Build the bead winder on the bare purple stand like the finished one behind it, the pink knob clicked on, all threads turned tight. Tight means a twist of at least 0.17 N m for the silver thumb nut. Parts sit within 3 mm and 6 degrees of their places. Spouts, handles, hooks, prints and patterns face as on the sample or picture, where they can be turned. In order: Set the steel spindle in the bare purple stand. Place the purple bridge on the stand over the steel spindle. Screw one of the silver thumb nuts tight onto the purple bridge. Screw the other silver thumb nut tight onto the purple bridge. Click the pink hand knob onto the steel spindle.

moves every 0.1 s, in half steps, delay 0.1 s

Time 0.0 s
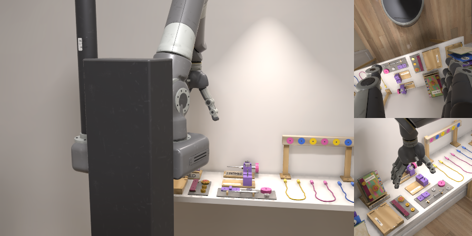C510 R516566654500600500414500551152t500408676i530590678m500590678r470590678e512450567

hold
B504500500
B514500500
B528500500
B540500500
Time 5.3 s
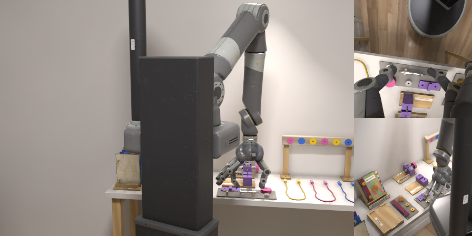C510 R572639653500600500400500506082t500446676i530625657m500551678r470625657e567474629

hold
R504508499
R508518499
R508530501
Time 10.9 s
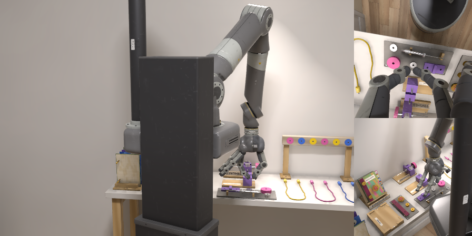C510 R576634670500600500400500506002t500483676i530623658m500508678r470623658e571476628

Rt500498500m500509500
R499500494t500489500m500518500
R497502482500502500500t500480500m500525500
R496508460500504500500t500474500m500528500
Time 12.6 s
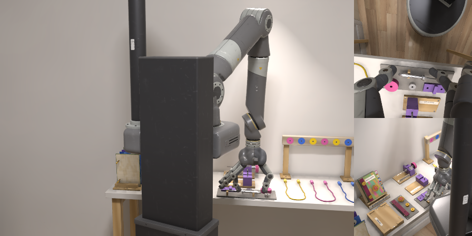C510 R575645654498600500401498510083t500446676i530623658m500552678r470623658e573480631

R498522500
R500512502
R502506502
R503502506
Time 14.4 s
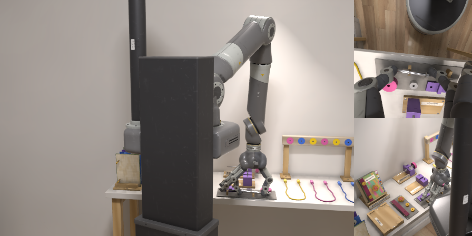C510 R576649660498600500401498510079t500448676i530623658m500550678r470623658e574485633

Rt500513498i500493506m500480497r500493506
Rt500512499i500492506r500492506
Rt500513499i500491507m500480498r500491507
Ri500493505r500493505
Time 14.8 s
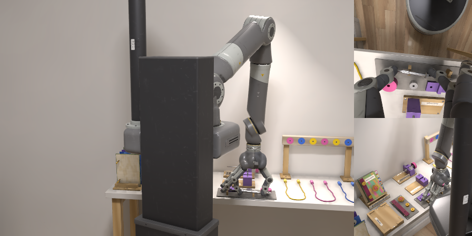C510 R576649660498600500401498510075t500449676i530615665m500548678r470615665e574485633

Ri500493505r500493505
R500498500i500496503m500480497r500496503
R500496500i500496502r500496502
R500490500i500499500r500499501
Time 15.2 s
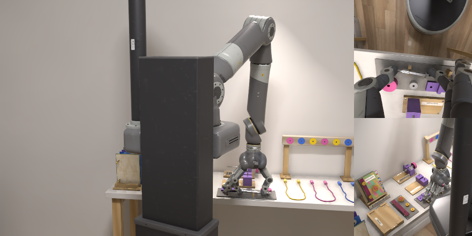C510 R576649660498600500401498510075t500450676i530608670m500548678r470609670e574485633

R501476504
R502462512
R506450538500498500500
R510446565
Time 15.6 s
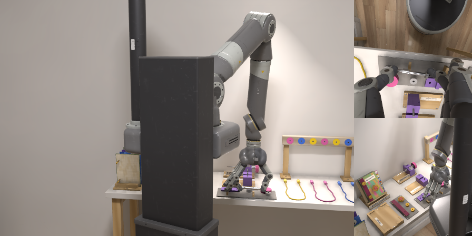C510 R576643662498600500401498510075t500450676i530602674m500548678r470606671e574480629

R511452585500496498500
R513464595
R514478599500498498500
R513492595500496498500
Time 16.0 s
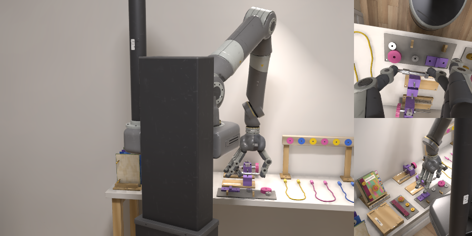C510 R580633685499600500400499507075t500450676i530602674m500548678r470606671e574481631

R510514575
R508532549500498500500
R506530523
R501518508
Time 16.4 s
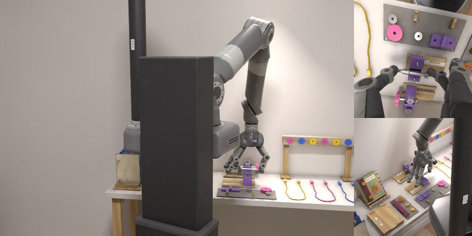C510 R581637697499600499400499505075t500450676i530602674m500548678r470606671e574490637

hold
hold
hold
hold
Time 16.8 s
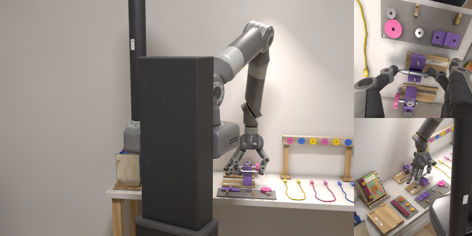C510 R581638697500600500400500505075t500450676i530602674m500548678r470606671e574491638

R502500500
R502502500500500498500
R502506498
R500508498
R500510500
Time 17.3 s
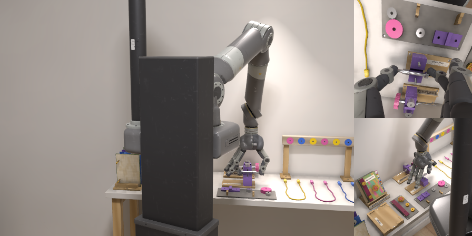C510 R581639697500600500400501505075t500450676i530602674m500548678r470606671e574491638

R500510502
R500510500
R500512500
R500510500502500500500
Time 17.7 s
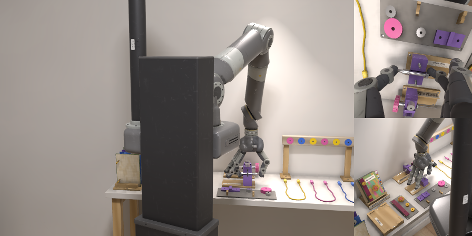C510 R582642697500600500400500505075t500450676i530602674m500548678r470606671e574493639

R500506500
R500504500
hold
R500500500
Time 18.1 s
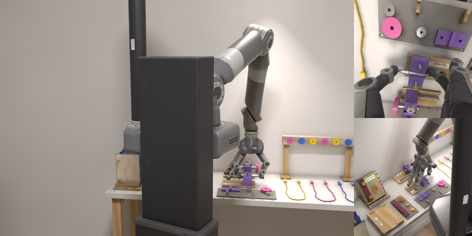C510 R581643697501600500400501505075t500450676i530602674m500548678r470606671e575494640

hold
hold
R500498500t500506500i500503498m500490499
Rt500500501i500501500m500499500r500501500
R500496500t500499500m500501500
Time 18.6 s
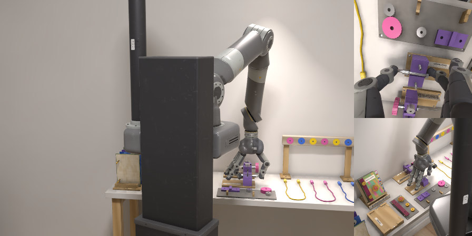C510 R581643697501600500400501505076t500449676i530601675m500548678r470606671e574493639

R500496500t500498500m500503500
R500496500t500497500m500504500r500500501
R500494500t500492500i500507496m500508500r500505497
R500490500t500488500i500513491m500514500r500511492
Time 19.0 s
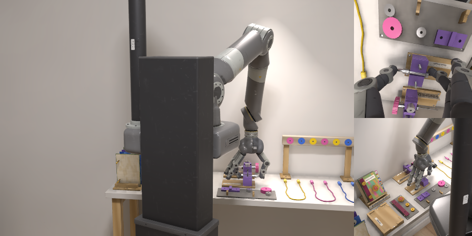C510 R581642697501600500400501505082t500447676i530602674m500552678r470608671e574493639

R498484498500498500500i500511492m500510500r500512491
R495464497498486500500i500510493
R493444493498470500500t500506500i500513489m500496500r500510491
R484444486500454500500t500515500m500489500
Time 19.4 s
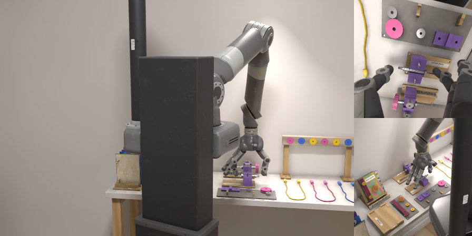C510 R581636697501600500400501497103t500436676i530616664m500562678r470619662e574487636

R472458478500444500500t500514500m500489500
R466476475500442500500t500508500m500489500
R463490473498442500500m500488500
R461500470498442500500t500502500m500488500
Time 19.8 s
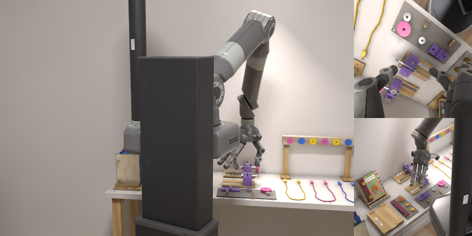C510 R573628691501600500413501451076t500449676i530620661m500548678r470620661e574480630

R459508468500442500500t500511500m500488500
R459514468500442500500m500488500
R459518468498442500500t500512500m500489500
R459524470498442502500t500512500m500494500
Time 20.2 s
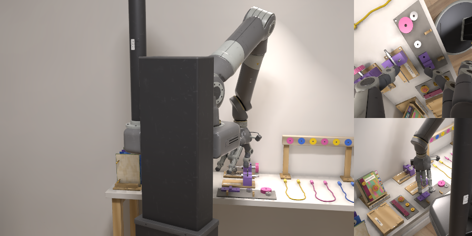C510 R566630684501600500439501421055t500457676i530620662m500536678r470620661e573479630

R463530471500442502500t500506500m500496500
R470538474500444500500t500506500
R475546480500450500500t500504499i500504496m500494499r500504496
R484540488500466500500t500503500i500505496m500499500r500505496
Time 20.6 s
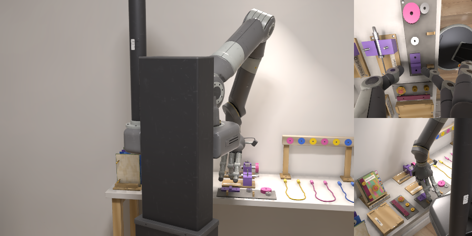C510 R558638678500600500479501402041t500466677i530619662m500530678r470620661e573483633

R493524497500482500500m500501500
R500510498
Ri500504496r500504496
R500500500500500500500
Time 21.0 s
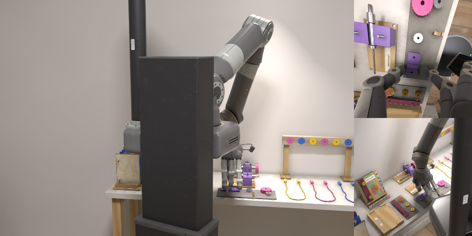C510 R556643677500600500492500400039t500468676i530623659m500530678r470623659e573486635

hold
R500502500i500504496r500504496
R500508500
R500516502
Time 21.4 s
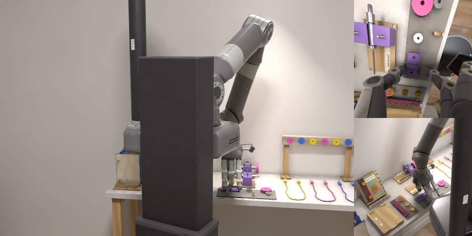C510 R556643677500600500492500400039t500468676i530621660m500530678r470621660e573486636

R500524502498500502500
R500526500
R500518500
R498510500t500506500i500503497m500495500r500503497
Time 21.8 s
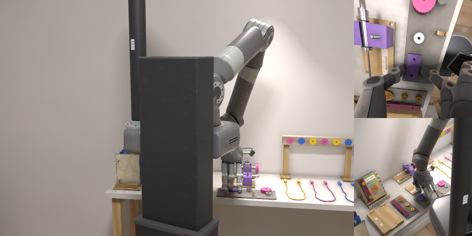C510 R557648677499600499492499400039t500468676i530621660m500530678r470621660e574491638

R500504500
R502504500t500507500m500495500
Rt500503499m500496499
Rt500508497i500501499m500487496r500501499
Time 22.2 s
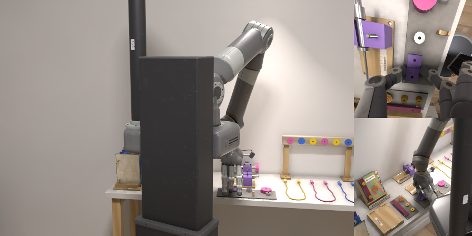C510 R556649678499600500492500400033t500472677i530620661m500528679r470621661e574491638

Rt500513495i500497502m500479492r500497502
Rt500515494i500494505m500477491r500494505
R500498498t500515495i500493505m500476492r500493505
R500492500i500495503m500477492r500495503
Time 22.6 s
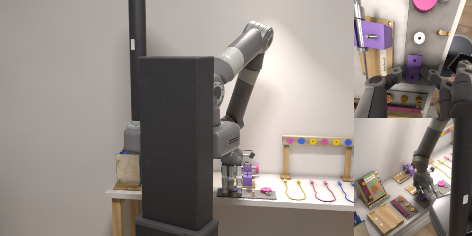C510 R556649678499600500492500400030t500473676i530613667m500527678r470613667e574491638

R502484502500504500500i500496503r500496503
R507466505500520500500i500494504r500493504
R512452512500536500500i500493504r500493504
R520450521500548500500i500497502r500496502
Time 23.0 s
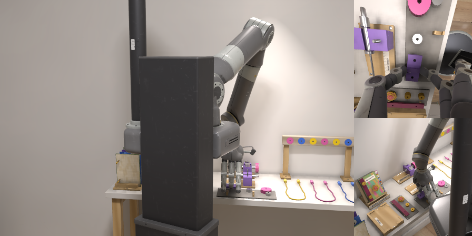C510 R558642679500600500477500403030t500473676i530606671m500527678r470605672e574486635

R529456528500556500500i500498501r500496502
R533462531500560500500i500497501r500495503
R533466531500560500500i500498501
R535470531500558500500i500497501r500496502
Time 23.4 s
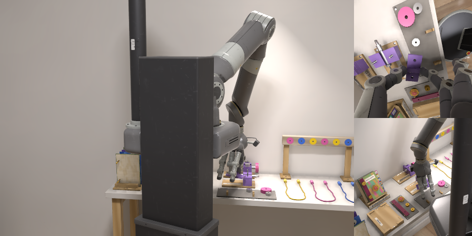C510 R565633686500600500437500423030t500473676i530602673m500527678r470600674e574482631

R536472533500558500500i500496502
R536476533500558500500
R533480531500558500500i500496502r500499500
R531486530500558500500
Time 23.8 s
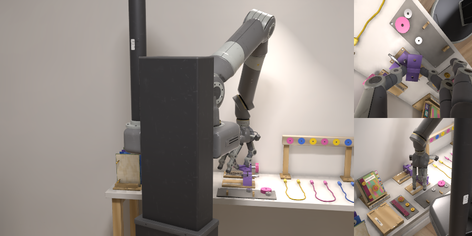C510 R572628693499600500409500459030t500473676i530599675m500527678r470598675e573481631

R529494528500558498500i500497501r500498501
R526510524500556498500
R520522521500554500500
R512524512500538500500i500499500r500498500
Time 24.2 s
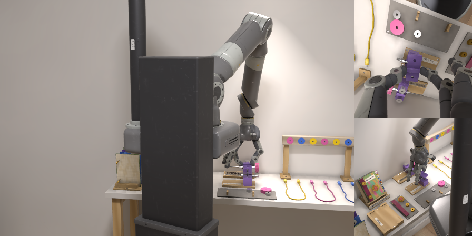C510 R578629698500600500400500502030t500473676i530596676m500527678r470596676e572485635

R505518503500520500500
R500508500
hold
hold
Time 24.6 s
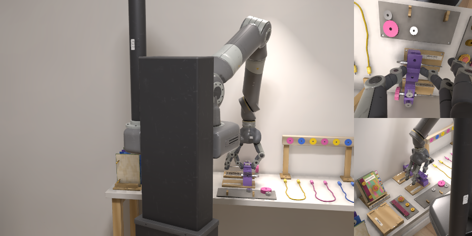C510 R579632699500600500401500511030t500473676i530595676m500527678r470594676e572486637

R502502500
R502504500
R502506500
R500508500502498500500
R500510500
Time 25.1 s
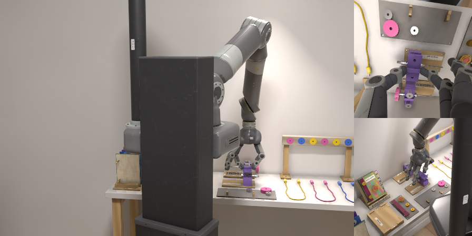C510 R579633699500600500401500510030t500473676i530595676m500527678r470594676e572487637

R502510500
R500508500
R500508500
R500510500
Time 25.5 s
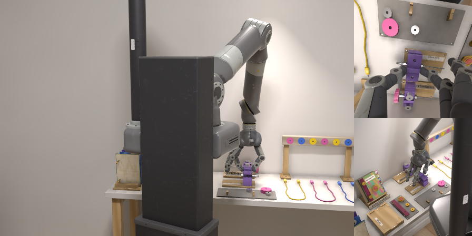C510 R579635699500600501400500510030t500473676i530595676m500527678r470594676e572489638

R500510500
R500510500
R500506500
R500504500
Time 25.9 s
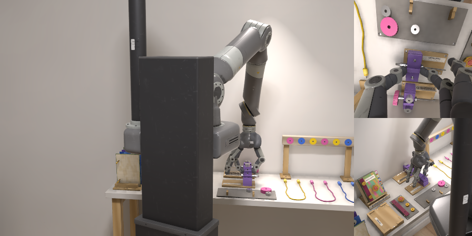C510 R579638699500600500400500510030t500473676i530595676m500527678r470594676e573490639

R500502500
hold
hold
Rt500507498m500488497
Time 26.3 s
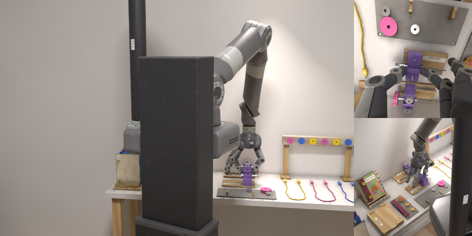C510 R579638699500600501400500510030t500473676i530595676m500527678r470594676e573490639

R500500500t500501500m500499500
R500498500t500498500m500501500
R500498500t500498500m500503500
R500496500t500497500m500503500
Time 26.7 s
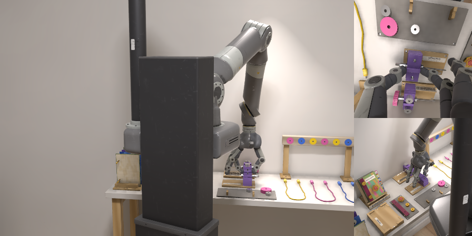C510 R579637699500600501400500510036t500471676i530595676m500529678r470594676e573490639

R500494500t500497500i500502499r500502499
R500490500i500507497m500501500r500507497
R499486496500502500500t500498500i500516491r500518490
R496482476500508500500i500517490r500520489
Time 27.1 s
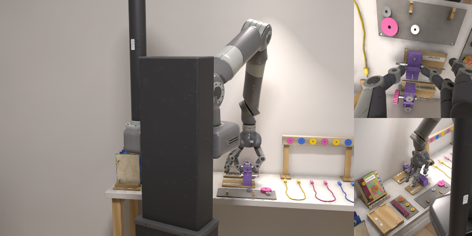C510 R579635699500600501401500510039t500468676i530602673m500531678r470602673e572488638

R494482450500514500500t500505500i500523484m500496500r500523484
R492496424500518500500m500495500
R490516410498522500500m500495500
R491536416498522500500t500503499m500497499
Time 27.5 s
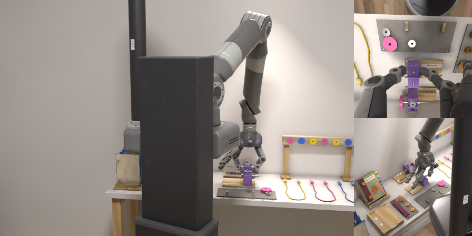C510 R577635684500600500403500524031t500472676i530623658m500527678r470623658e571481633

R491546433500518500500t500507498i500497502m500490497r500497503
R496538460500512500500t500501500i500501499m500499500r500501500
R498524484498506500500t500499500
R499512496
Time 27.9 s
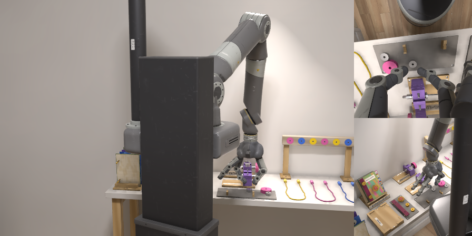C510 R576643674500600500406500533025t500475675i530624657m500523677r470624657e570483635

hold
Rr500502498
hold
R500500500
R500508500
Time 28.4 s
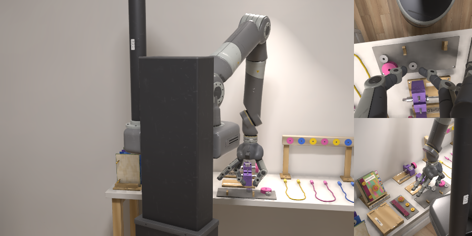C510 R576643674500600500406500533028t500473676i530625657m500524678r470623659e571483636

R498516500
R500524500502500500500
R500526500
R500520500
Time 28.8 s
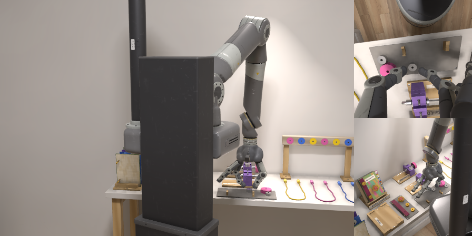C510 R576647674500600500406500534028t500473676i530625657m500524678r470623659e571487638

R500510500t500504500m500496500r500502498
R500504498
R498504498t500504500m500495500
R498504500t500504500m500495500
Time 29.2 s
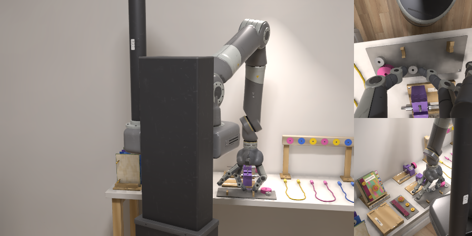C510 R576649674500600501406500533023t500475676i530625657m500522678r470622659e571488639

Rt500504500m500495500
Rt500501500m500499500
Rt500503499i500498502m500495498r500501499
Rt500506497i500493506m500491496r500497502
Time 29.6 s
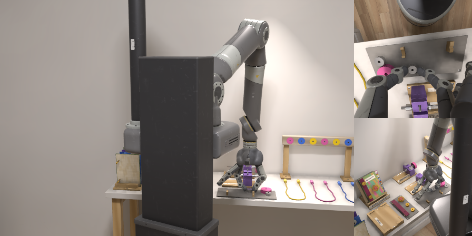C510 R576649674501600501406500533020t500476676i530625657m500520678r470622659e570488639

R500502498t500507497m500489495r500493506
R498500498i500492506m500490497r500492506
R500496500t500507498i500492506r500494504
R500488502i500492506r500495503
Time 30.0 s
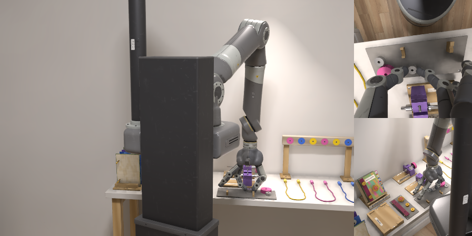C510 R576649674500600500406500533018t500477675i530615664m500518677r470612667e571488639

R502468512500498500500i500492505r500493504
R500448524500494498500t500507498i500492505m500490496r500492505
R501434546499488496500i500492505r500492505
R502432562497484496500i500492505r500493504
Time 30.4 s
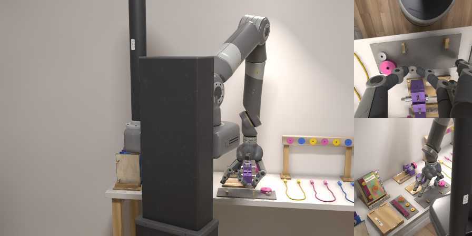C510 R576641678501600501405501530018t500477675i530607670m500518678r470605672e569481635

R505446568497482496500i500492505
R504466564499484496500i500493503
R502492540500490498500r500497501
R500508514500494498500
